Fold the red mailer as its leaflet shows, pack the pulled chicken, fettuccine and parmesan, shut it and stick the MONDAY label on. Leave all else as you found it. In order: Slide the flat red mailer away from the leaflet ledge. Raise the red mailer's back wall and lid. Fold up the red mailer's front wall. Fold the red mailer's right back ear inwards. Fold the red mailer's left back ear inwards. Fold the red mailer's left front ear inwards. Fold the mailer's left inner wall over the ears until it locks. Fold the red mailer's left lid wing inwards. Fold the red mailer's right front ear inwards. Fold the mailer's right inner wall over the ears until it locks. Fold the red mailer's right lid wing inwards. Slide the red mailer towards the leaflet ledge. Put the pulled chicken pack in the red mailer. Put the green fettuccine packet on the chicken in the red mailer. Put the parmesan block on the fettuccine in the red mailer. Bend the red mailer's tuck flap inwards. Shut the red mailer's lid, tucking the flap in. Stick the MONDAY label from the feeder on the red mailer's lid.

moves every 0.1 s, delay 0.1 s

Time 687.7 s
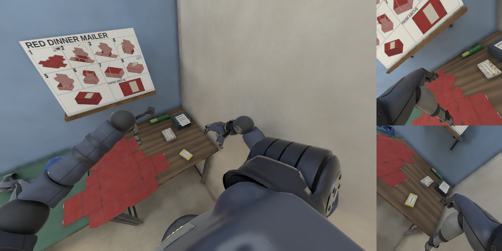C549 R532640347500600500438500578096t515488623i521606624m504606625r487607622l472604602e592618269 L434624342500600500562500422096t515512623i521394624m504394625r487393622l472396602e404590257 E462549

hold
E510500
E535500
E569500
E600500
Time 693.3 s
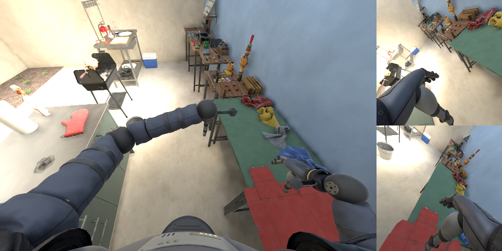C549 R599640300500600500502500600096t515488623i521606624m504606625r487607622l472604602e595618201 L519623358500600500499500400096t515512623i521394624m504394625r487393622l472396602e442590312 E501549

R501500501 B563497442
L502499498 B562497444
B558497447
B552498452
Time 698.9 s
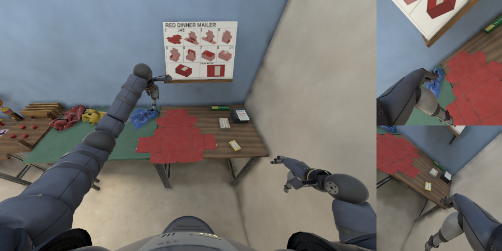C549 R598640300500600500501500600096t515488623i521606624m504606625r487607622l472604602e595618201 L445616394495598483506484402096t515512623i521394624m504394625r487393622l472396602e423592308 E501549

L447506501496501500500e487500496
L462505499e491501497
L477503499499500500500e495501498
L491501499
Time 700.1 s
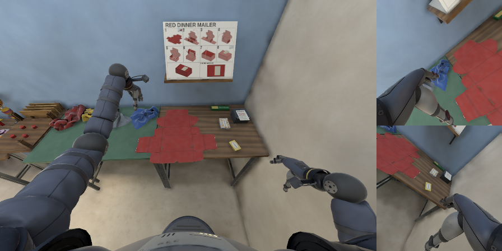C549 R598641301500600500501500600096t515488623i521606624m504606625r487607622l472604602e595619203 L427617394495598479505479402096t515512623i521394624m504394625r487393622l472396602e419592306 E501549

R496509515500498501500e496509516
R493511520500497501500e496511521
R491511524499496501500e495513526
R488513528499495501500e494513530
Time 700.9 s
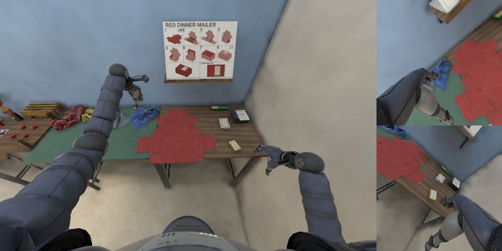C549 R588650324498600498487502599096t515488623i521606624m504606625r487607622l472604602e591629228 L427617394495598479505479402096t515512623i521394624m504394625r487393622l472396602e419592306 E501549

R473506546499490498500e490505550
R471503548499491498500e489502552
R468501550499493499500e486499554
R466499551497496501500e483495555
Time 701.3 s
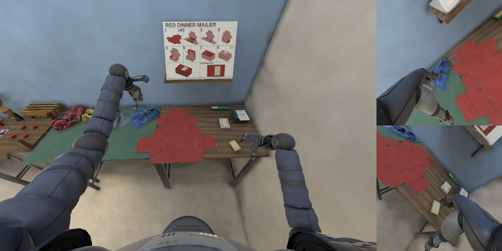C549 R576652345501600495474505596096t515488623i521606624m504606625r487607622l472604602e586630250 L427618394495598479505479402096t515512623i521394624m504394625r487393622l472396602e419592306 E501549

R463496551496500504500e480490556
R460493550495503505500e478486555
R457489548495504505500e477482554
R457484546495504503500e477477552
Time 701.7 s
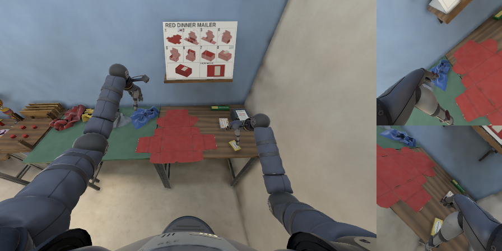C549 R559650366495599487475511596096t515488623i521606624m504606625r487607622l472604602e577624274 L427618394495598479505479402096t515512623i521394624m504394625r487393622l472396602e419592306 E501549

R459479543496504501500e477473549
R462475539497504499500e478470545
R465473534497504498500e479468540
R469471530498504497500e480466536
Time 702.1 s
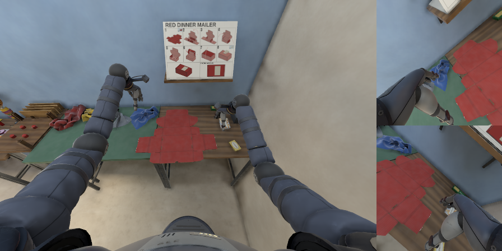C549 R543640383494598481481518597096t515488623i521606624m504606625r487607622l472604602e568611294 L427618394495598479505479402096t515512623i521394624m504394625r487393622l472396602e419592306 E501549

R473471526498504496500e481466531
R478471522499504495500e482467526
R482472519500504495500e484469522
R485474516500504495500e486471518
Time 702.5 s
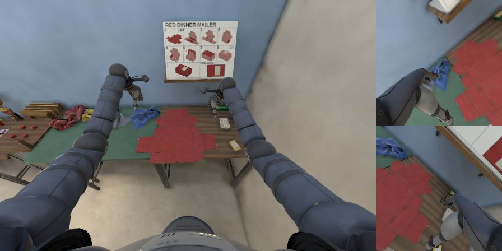C549 R533628393500598479488521597096t515488623i521606624m504606625r487607622l472604602e560596306 L427618394495598479505479402096t515512623i521394624m504394625r487393622l472396602e419592306 E501549

R489477513501504495500e489475514
R492480510501503496500e491479510
R495484507501503497500e493483508
R496489505500502497500
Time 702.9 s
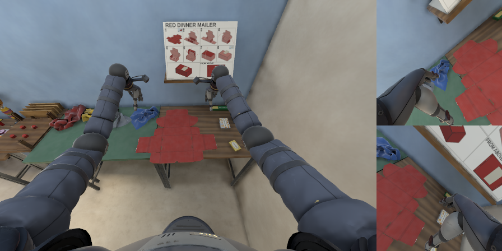C549 R529619398505598479495521598096t515488623i521606624m504606625r487607622l472604602e556587311 L427618394495598479505479402096t515512623i521394624m504394625r487393622l472396602e419592306 E501549

R498494503
hold
hold
hold
L500501500
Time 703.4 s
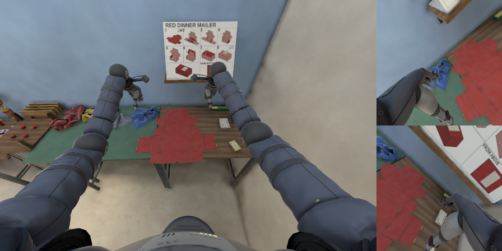C549 R529618398506598479495521598096t515488623i521606624m504606625r487607622l472604602e554585312 L427618394495598479505479402096t515512623i521394624m504394625r487393622l472396602e419592306 E501549

R500503500e501505500 L500504500e500504500
R500509500e501511500 L500509500e500510500
R500515500e501516500 L500514500e500515500
R500518500e501520500 L500518500e500519500
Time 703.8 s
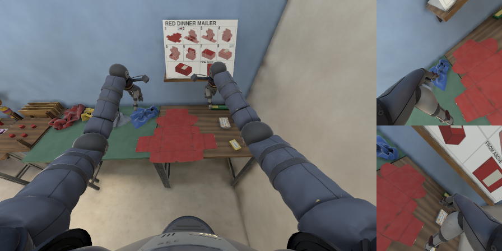C549 R529618398506598479495521598096t515488623i521606624m504606625r487607622l472604602e555585312 L427618394495598479505479402096t515512623i521394624m504394625r487393622l472396602e419592306 E501549

R500523500e500523499 L500523500e500523500
R501527500e500526499 L500527499e500525499
R500529500e500526499 L500528500e500525499
R500527500e500525499 L500527500e500524499
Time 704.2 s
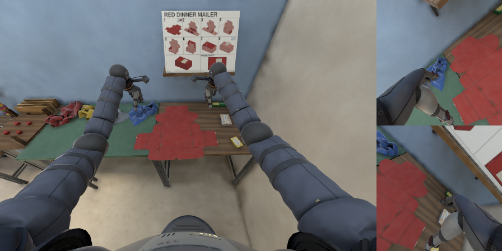C549 R529619398506598479495521598096t515488623i521606624m504606625r487607622l472604602e555585312 L427619394495598479505479402096t515512623i521394624m504394625r487393622l472396602e419593306 E501549

R500523500e500524499 L500523500e500523500
R500521500e500523500 L500522499e500523500
R500521499e501523500 L500521499e500522500
R500522499e501523500 L500522500e500522500
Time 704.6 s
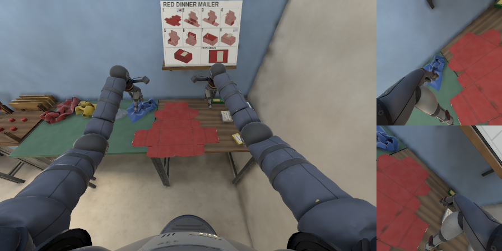C549 R529619398506598479495521598096t515488623i521606624m504606625r487607622l472604602e555585312 L427619394495598479505479402096t515512623i521394624m504394625r487393622l472396602e419593306 E501549

R500522500e500523500 L500522500e501522500
R500523500e500523500 L500522500e501522500
R500522500e500522500 L500522500e500522500
R500522500e500523500 L500522500e500522500
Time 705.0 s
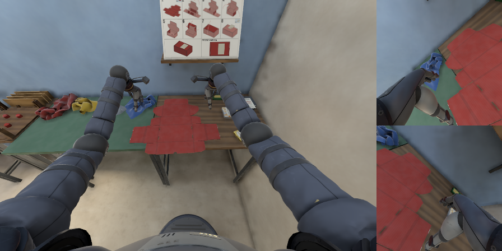C549 R529619398506598479495521598096t515488623i521606624m504606625r487607622l472604602e555586312 L427619394495598479505479402096t515512623i521394624m504394625r487393622l472396602e419593306 E501549

R500521500e500523500 L500521499e500522500
R500522500e500523500 L500522499e500522500
R500522500e501523500 L500522500e500522500
R500522500e501523500 L500522500e500522500
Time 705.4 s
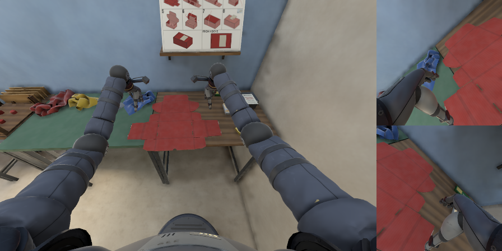C549 R529619398506598479495521598096t515488623i521606624m504606625r487607622l472604602e555585312 L427619394495598479505479402096t515512623i521394624m504394625r487393622l472396602e419593306 E501549

R500522500e500524500 L500522500e500523500
R500523500e500524499 L500523500e500523500
R500522499e500523500 L500522500e500522500
R500518500e501521500 L500518500e500520501
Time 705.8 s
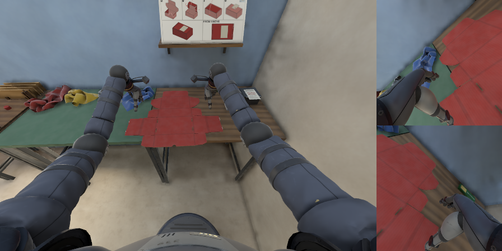C549 R529619398506598479495521598096t515488623i521606624m504606625r487607622l472604602e555585312 L427619394495598479505479402096t515512623i521394624m504394625r487393622l472396602e419593306 E501549

R500512500e501516501 L500512499e500516501
R501507500e500509500 L500507499
L500502500
R500500499
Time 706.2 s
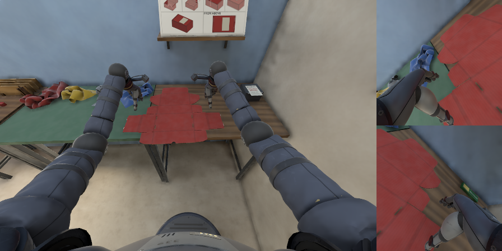C549 R529617398506598479495521598096t515488623i521606624m504606625r487607622l472604602e555585312 L427617394495598479505479402096t515512623i521394624m504394625r487393622l472396602e419592306 E501549

hold
hold
R499507500t500502501i500498501m500498500r500498500l500498501 L500507500t500498501i500502501m500502500r500503500l500502501
R499514500t500510501i500490501m500489500r500489500l500492504 L500514499t500490501i500510501m500511500r500511500l500508504
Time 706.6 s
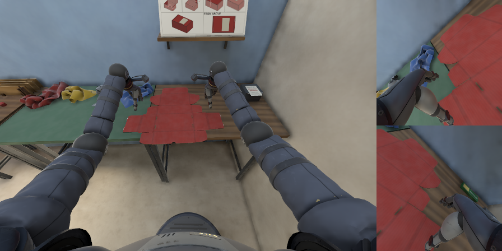C549 R529618398506598479495521598096t515488623i521605624m504606625r487606622l472604603e554585312 L427618394495598479505479402096t515511623i521395624m504394625r487394622l472396603e419593306 E501549

R498525500501500500500t500511501i500489501m500488500r500488500l500492504 L499524499t500489501i500511501m500512500r500512500l500508504
R497531501t500513500i500488500m500488500r500489500 L498530499500500499500t500487500i500512500m500512500r500512500
R498527501t500512500i500489500m500488500r500488500l501494503 L498528499t500488500i500511500m500512500r500512500l501506503
R499518501t500513500i500489500m500488500r500488500l501487503 L499519500t500488500i500511500m500512500r500512500l501513503
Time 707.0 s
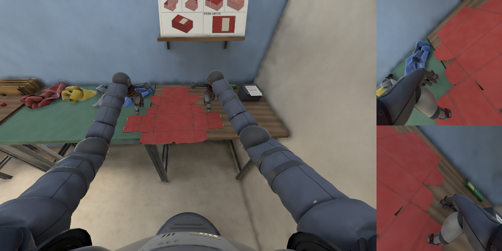C549 R528630399506598480495521598066t515506624i521587626m504588625r488588622l472593608e554589310 L427630393496598479505479402066t515494624i521413626m504413625r488413622l472407608e419597303 E501549

R499508500t500513500i500489500m500488500r500488500l500489502 L500509499t500488500i500511500m500512500r500512500l500511502
R500503499t500505500i500496500m500495500r500495500l500493501 L500502499t500495500i500504500m500505500r500505500l500507501
Rt500503500i500495500m500495500r500495500l500496500 Lt500497500i500505500m500505500r500504500l500504500
Rt500499500i500499500m500499500l500496500 Lt500497500l500504500
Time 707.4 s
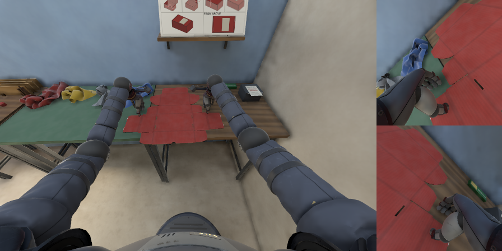C549 R528632399506598480495520598050t515515624i521580626m504579625r488580622l473583609e553590310 L426632393496598479504479402050t515486624i521420626m504421625r488421622l473417609e419598303 E501549

Rt500507499i500495499m500497499 Lm500501500r500502500
Rt500502500i500498500m500499500 Lm500501500
R500502500t500507500i500495500m500497500 L500502500t500495499i500504499m500502499
R500504500t500499500i500501500m500499500 L500504500t500499500i500501500m500501500
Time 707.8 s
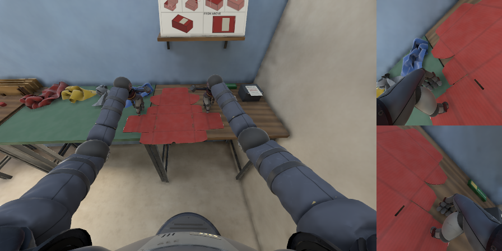C549 R528632399506598480495520598042t515519624i521575625m504577625r488577622l472580609e553590310 L426632393496598479505479402043t515482624i521424625m504423625r488422622l472420609e419598303 E501549

R500505500t500498500i500501500 L501506499t500501500i500499500
R500506500m500501500 L501506500
R500506500 L500506500
R500506499 L500506499
